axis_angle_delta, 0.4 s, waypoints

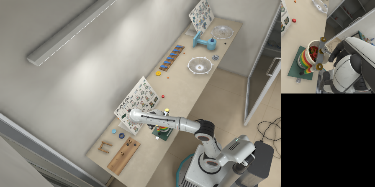R 483 -6 223, -16 5 -99, -35 -94 1, 21, tips 24 37 154, 24 96 156, 9 62 105, -14 57 94, -30 56 84. Base. Camera 74 532 1527, 41 -44 -80, -85 -50 -16

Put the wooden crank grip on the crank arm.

position: 5.7 13.6 -0.6; rotation: -0.08 -0.44 0.89 16.5; gripper: 2.1; thumb: 0.0 0.0 0.0; index: 0.0 0.0 0.0; middle: 0.0 0.0 -0.1; ring: 0.0 0.0 -0.1; little: 0.0 0.0 0.0
base: 0.0 0.0 0.0
